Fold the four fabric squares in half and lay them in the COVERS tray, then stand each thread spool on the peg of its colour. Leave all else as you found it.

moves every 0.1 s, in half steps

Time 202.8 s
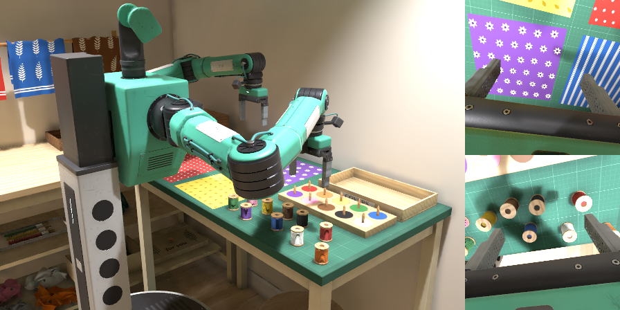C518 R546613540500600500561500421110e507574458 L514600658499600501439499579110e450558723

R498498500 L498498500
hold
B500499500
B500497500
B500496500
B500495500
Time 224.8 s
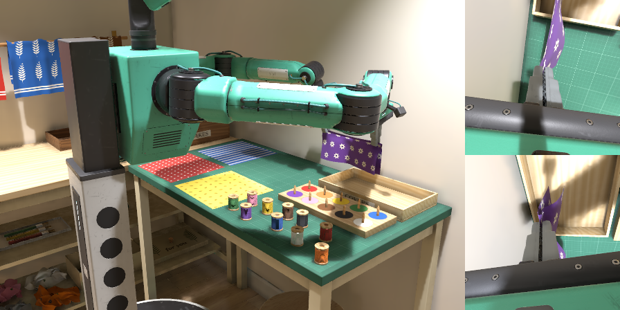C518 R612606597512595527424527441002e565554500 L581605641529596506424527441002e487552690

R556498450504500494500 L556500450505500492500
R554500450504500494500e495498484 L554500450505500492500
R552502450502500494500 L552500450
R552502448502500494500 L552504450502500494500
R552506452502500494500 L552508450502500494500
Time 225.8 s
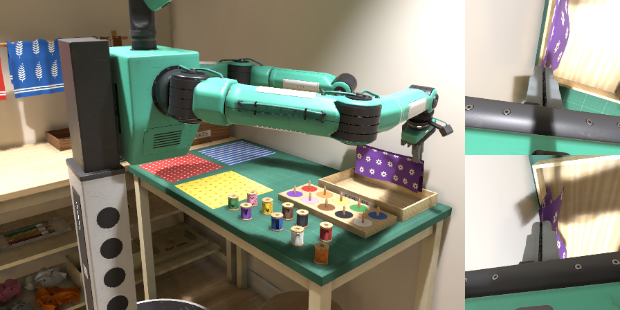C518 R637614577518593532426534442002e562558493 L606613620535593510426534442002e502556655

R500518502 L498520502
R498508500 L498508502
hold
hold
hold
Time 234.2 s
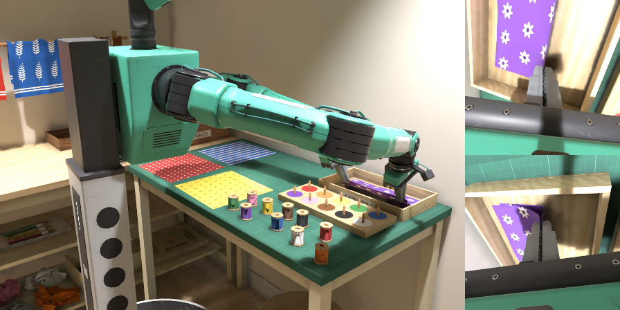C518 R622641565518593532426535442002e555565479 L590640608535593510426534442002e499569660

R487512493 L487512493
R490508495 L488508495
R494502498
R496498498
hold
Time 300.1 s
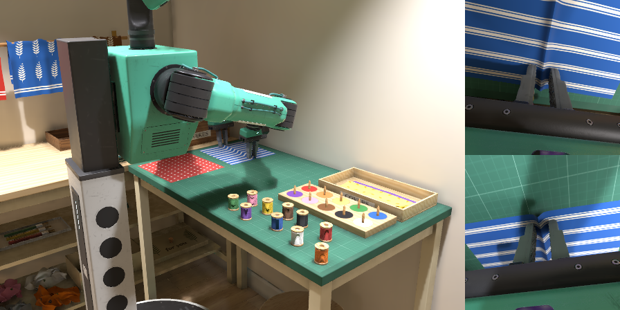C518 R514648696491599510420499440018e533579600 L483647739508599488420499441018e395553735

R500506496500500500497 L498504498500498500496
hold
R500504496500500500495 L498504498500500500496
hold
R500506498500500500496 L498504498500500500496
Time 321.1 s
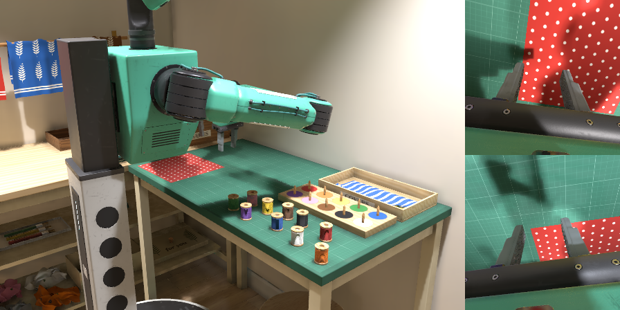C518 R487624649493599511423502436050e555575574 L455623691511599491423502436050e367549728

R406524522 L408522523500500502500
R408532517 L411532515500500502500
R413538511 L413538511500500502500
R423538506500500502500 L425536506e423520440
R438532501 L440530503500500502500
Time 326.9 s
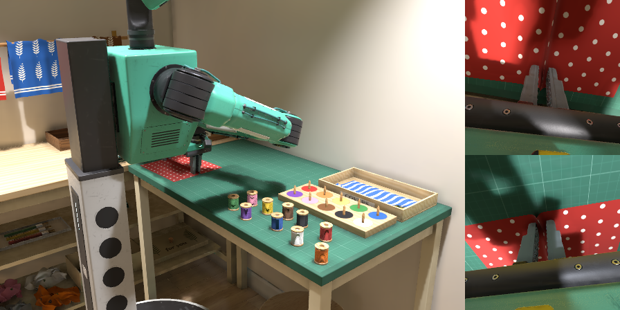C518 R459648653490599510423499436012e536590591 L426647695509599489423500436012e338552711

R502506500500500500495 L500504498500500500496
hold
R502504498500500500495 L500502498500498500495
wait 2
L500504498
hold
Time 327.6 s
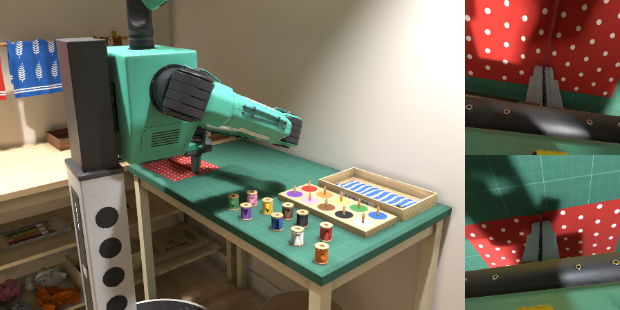C518 R459648653490599510423498436002e536590591 L426647695509599490424500435002e338552711

hold
R502494498 L500492500
R502482500 L502480500500502498500
R504466500502502498500 L504462500
R504452500 L504450502500502500500
R508446503 L508446505
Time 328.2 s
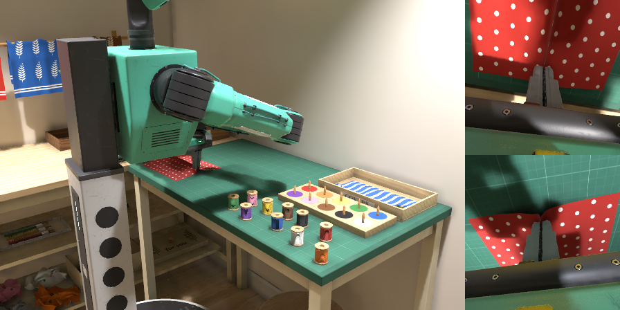C518 R460641654491599511423500436002e537587592 L426641695509599489423500436002e335552708

R510448505 L510448505
R512450505 L513450507e494508496
R514450505500500498500 L513450507
R516450505 L517450507502500498500
R519450508 L519452508
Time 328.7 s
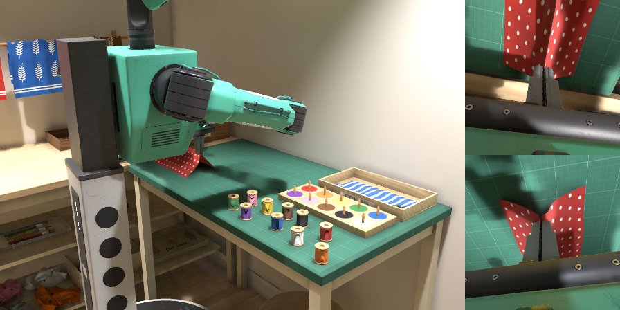C518 R463628656491599511423500436002e540580593 L430627698510599489423501436002e334553707

R523454508502500498500 L523454508
R527456508 L527456508502500498500
R532460507500500498500 L534460507
R538462503500500498500 L538464503
R542468499502500498500 L542468501
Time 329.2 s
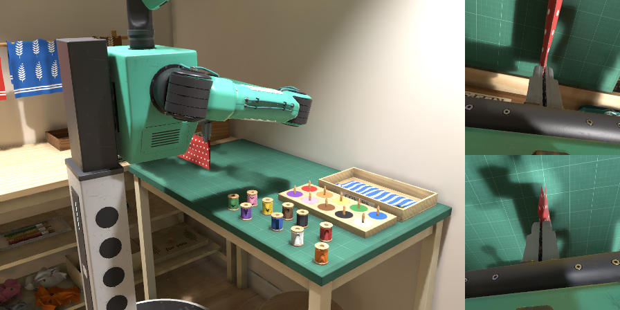C518 R471617658493599511423502436002e544573592 L438616700511599490423502436002e340553712

R544472498502502498500 L544472498502502498500
R545476494 L546476496
R545478492500502498500 L547480494
R549482492502500496500 L549482494500500498500
R547486492 L549484492
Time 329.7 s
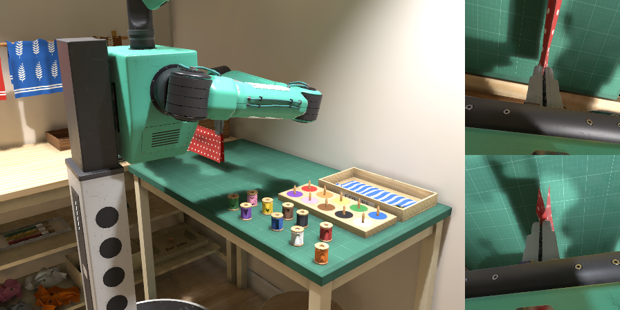C518 R484611658495599513422504437002e550568585 L451610700512599491422504437002e353551721

R539490491 L541488493502502498500
R527492492500502500500 L529492494502502498500
R514496495 L514496495
hold
hold
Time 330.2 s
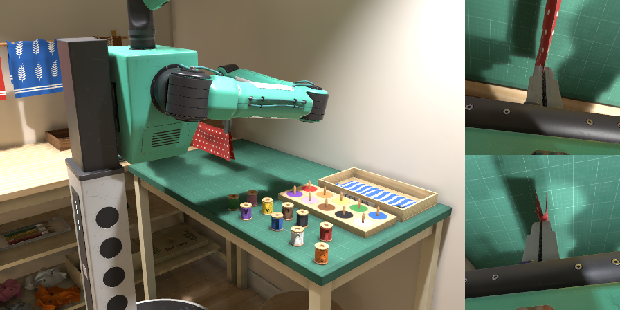C518 R490610657495599513422504438002e553567581 L458609699513599492422505437002e360550725

hold
hold
hold
hold
hold
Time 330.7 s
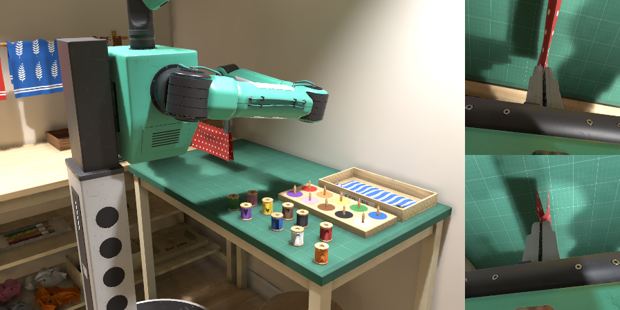C518 R490610657495599513422505438002e553567581 L458609699513599492422505438002e360550725

hold
hold
R504496494 L504496496
R513496493502500498500 L513496493
R521496490 L521496490
R529496488 L529494488502500498500
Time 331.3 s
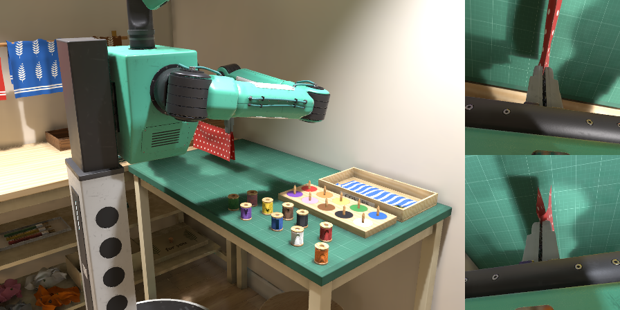C518 R493609656496599514422506438002e554567579 L460608698513599492422505438002e364549727

R535492485 L535494485
R542492481502500498500 L542494481502500498500e553486518
R550492478 L550492480502502498500
R558492477502500496500 L556490478
R564490473 L564490473502500496500
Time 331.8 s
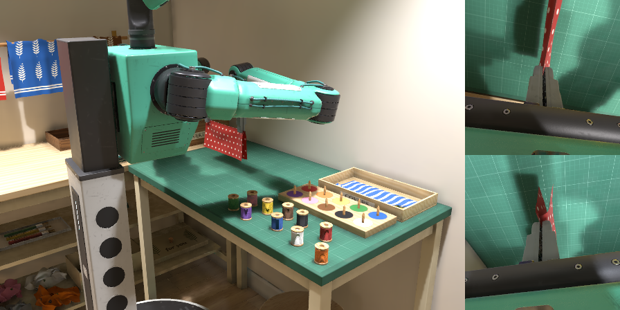C518 R505608651497599516422508438002e559565569 L473607694514599493422507438002e379546732

R571490470502502496500 L573490470
R579490466502502496500 L579490466502500496500
R585490463502500496500 L583490463504502496500e606482509
R587490461502500496500 L587488461504502494500e606482503
R586490459504502496500 L587488461504500494500e605484496
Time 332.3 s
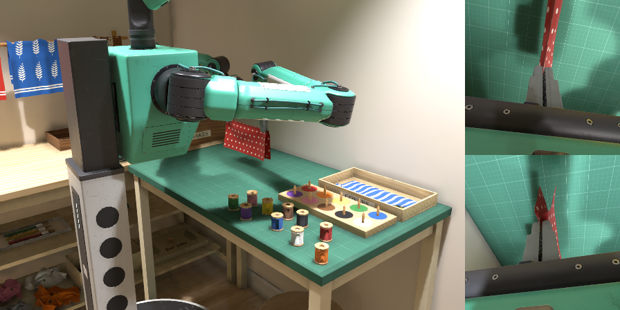C518 R526606643500598518422511438002e566563552 L494605686518598496422512439002e405542735

R586490457504502494500 L585490461e607488489
R586490457 L586492459504500494500e604492484
R586490457502500496500 L586492459e596492482
R586492457504500494500 L586492457504500494500e596494476
R586494455504500494500 L586492457504500494500e593494471
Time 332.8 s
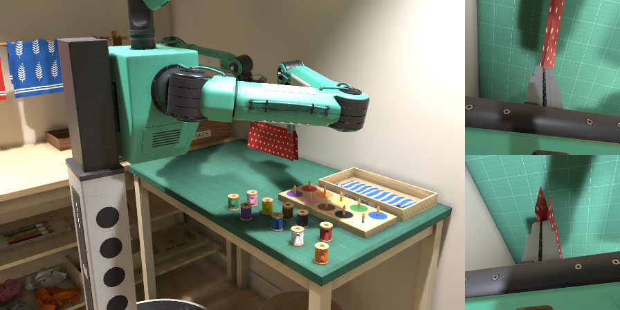C518 R549604632504598521422517439002e568562532 L518603675521598499422516439002e432540731

R584494455502500494500 L584494455504502494500e589496467
R584494455502500494500 L584494455504502494500e589496461
R584494453504500494500 L584494455504500494500e586500459
R582496450504502496500 L584496455504500494500e582498454
R580498450504502496500 L582498452502500494500
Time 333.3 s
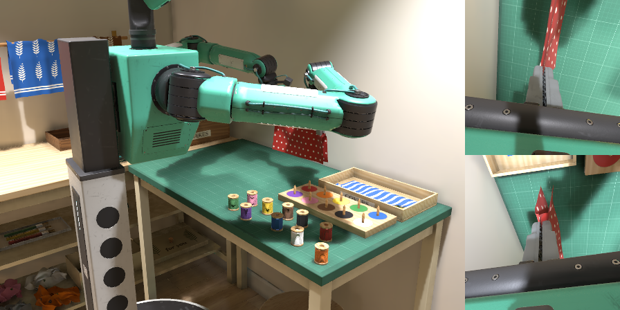C518 R572603620508597525423522440002e568561515 L541602663525597502423521440002e456538720

R580498450504500494500 L580498452503500492500
R580498450504500494500 L578498450505500492500
R578498448502500494500 L578500448504500494500
R579498446502500494500 L579500446504500494500
R577498446504500494500 L576498448505500492500
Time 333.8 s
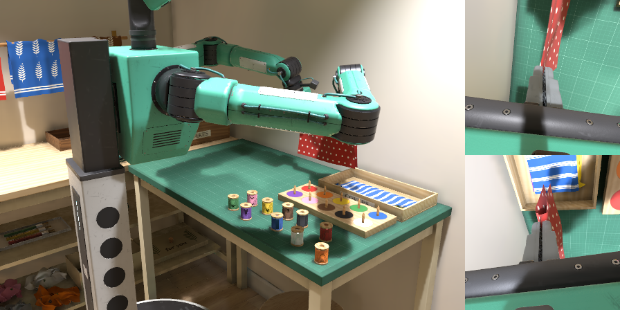C518 R594603606513595528424527441002e565561503 L563602649529596505424526441002e475539705

R575498444504500494500 L576498448505500492500
R577498444504500494500 L577498446505500492500
R577498446504500494500 L577498446505500492500
R576500448505500492500 L576498448505500492500
R576500448505502492500 L576500450505500492500
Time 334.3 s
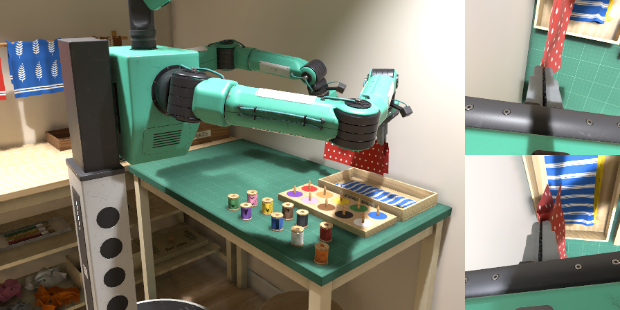C518 R616603591517593532426533442002e562561494 L585602634534594509425533442002e491541684

R572500454505502492500 L572500454505500492500
R568498457502500494500 L567500459505500492500
R559502465502500494500 L561504469505500492500
R552510472504500494500 L554510474505500492500
R542518479504500494500 L544518481
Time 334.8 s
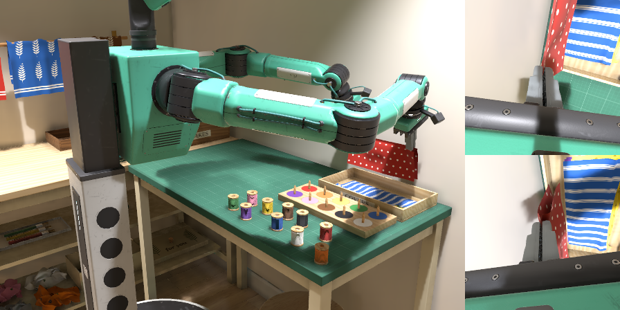C518 R634605581522591535427539444002e562562492 L602604623539591513427539443002e500545663

R533524487502500494500 L535524489504502494500
R521526494 L520526496
R508526499502500496500 L508526501502500496500
R502520502 L502522504
R498514502 L498516502
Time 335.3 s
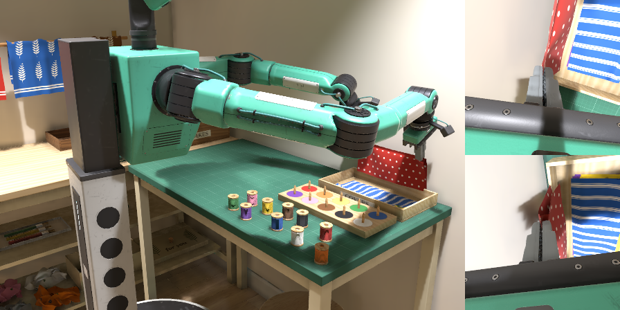C518 R640612579525590537429543444002e561565493 L608611622541590514428542444002e502550655

R498506502 L496508502500500498500
hold
hold
R496496500
hold
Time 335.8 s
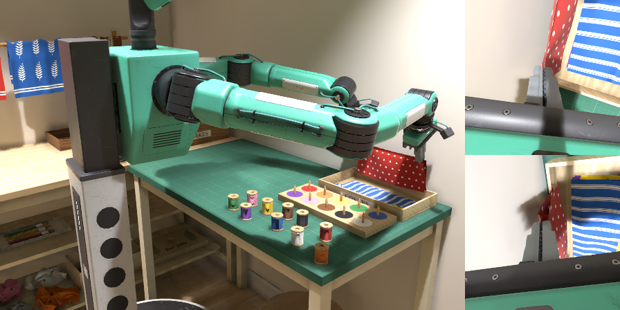C518 R640613579525590537429543444002e561566493 L608612622542590515428542444002e502551655

hold
R496496502 L496496502
R494496502 L494496504
hold
L494498502
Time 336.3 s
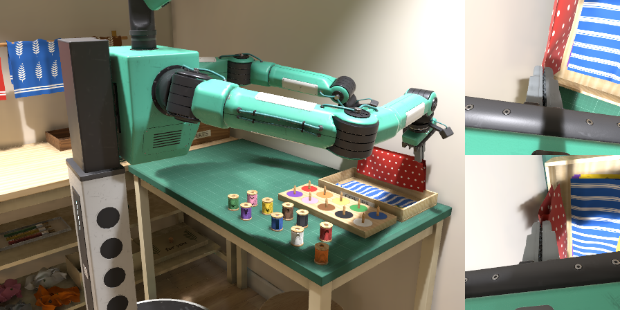C518 R639613579525590537429543444002e561566492 L608612622542590514428542444002e502551656

hold
hold
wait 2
R500502504 L498502502
R502508504 L500508504
R502516504 L500516504502500500500
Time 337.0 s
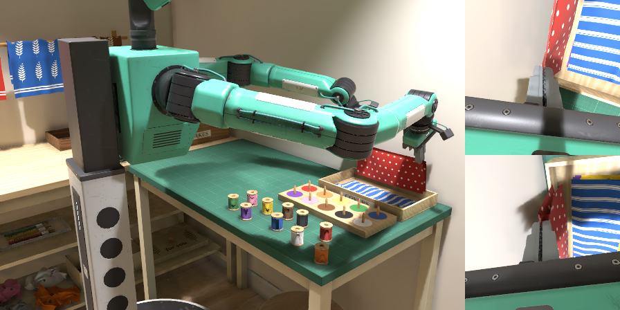C518 R640615579525590537429543444002e561566493 L608614622542590515428542444002e502552655

R500522504 L500520504
R496524502 L496522500
R492522497500500500500 L492522497
R487518493498500502500 L485520491498500500500
R481514488 L479514488498500502500
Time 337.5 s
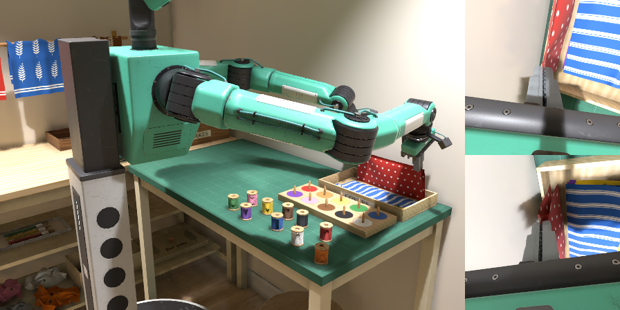C518 R639621578524590536428541444002e561568493 L607620621541590515428542444002e502555655

R479512486 L477512488
R479512484500500502500 L477512486498500502500
R479512484 L477512486
R479512486498500502500 L477512486
R479512486e495494488 L477512486500500502500
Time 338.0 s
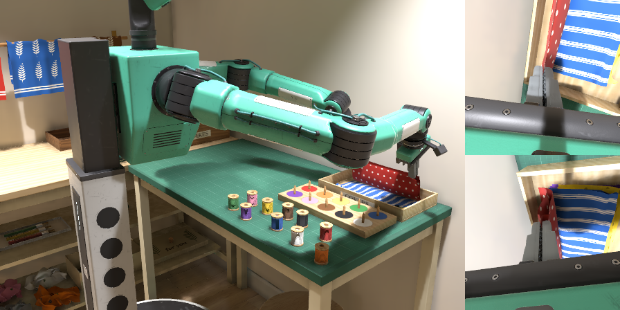C518 R634625574522591535428540444002e559569488 L602624617540591514428540444002e501556657

R477512486e495496488 L477512486
R479512486500500502500 L479512486498500502500
R479514486 L479514486498500502500
R481512486498500502500 L479516488498500502500
R479514486 L479516488498500502500
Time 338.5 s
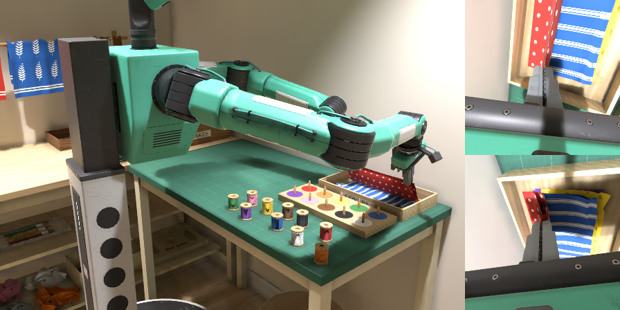C518 R629629571521592534427538443002e557569484 L597628614538592512427538443002e501557659

R479516486498500502500 L479516488498500502500
R481516486498500502500 L479514488
R481514488498500502500 L479514486500500502500
R481514488498500502500 L479516488498500504500
R481516486 L479516486
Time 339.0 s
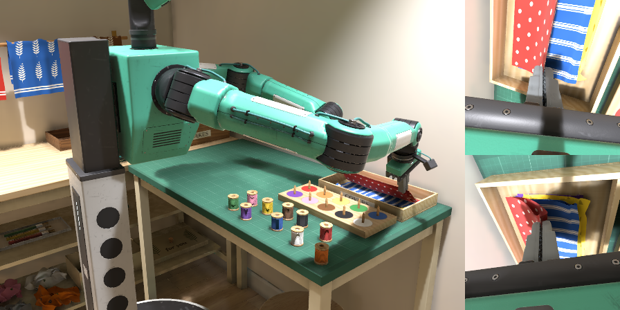C518 R624634567519593533426536443002e555569480 L593633610536593511426536443002e500559659

R481516486500500502500 L479516488
R481516486 L479516486500500502500
R481514488498500500500 L481514488
R485512491498500500500 L485512491
R489508493 L488508495
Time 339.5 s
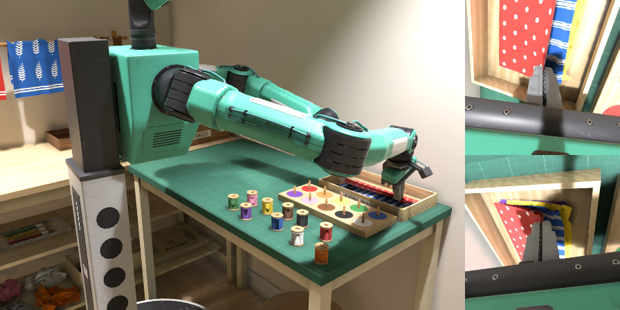C518 R620638564518593532426535442002e553570477 L589637607535593511426535443002e500561659

L492502497
hold
hold
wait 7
R496498500500500500532 L496498502498500500532
hold
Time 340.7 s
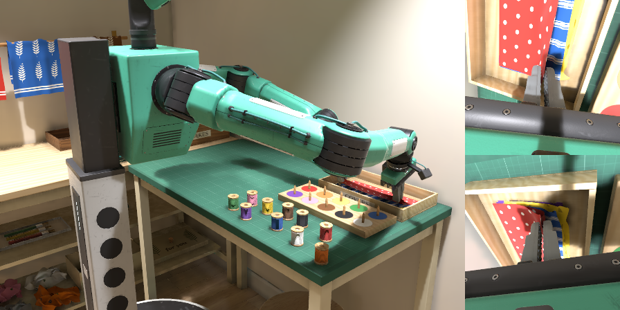C518 R620639564518593532426534442014e552570476 L588638607535593510426534442017e500561660

hold
hold
R498496500 L498496498
R494492498 L496492498
R492484495 L492486495
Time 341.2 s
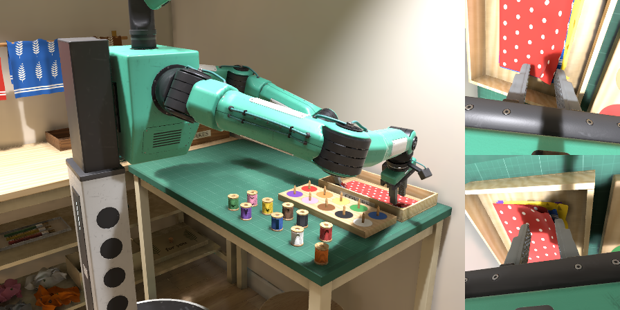C518 R619638563518593532426534442034e552570476 L588637606535593510426534442034e500561660

R491478493 L488480495498500500500
R489472493 L488472495
R489466493 L488466495
R488460495500500500516 L488462495500500500516
R488458499498500502500 L488460497
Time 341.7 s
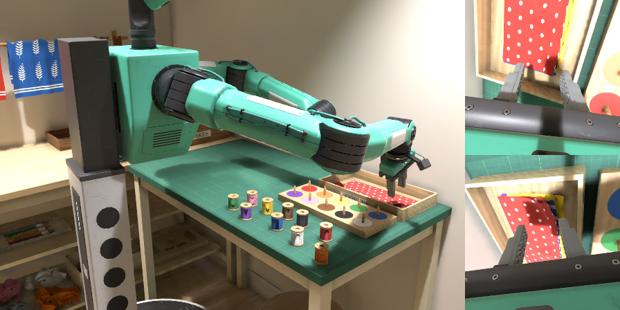C518 R617630561518593532426534442050e550567473 L586629605535593509426534442050e500557662

R486460503 L486460503498500502500
R483462509496500506500 L483464511496500506500
R481468513493500507500 L481468514495500508500
R481472514496500506500 L481474514495500508500
R483480513496500506500 L485480511496500506500
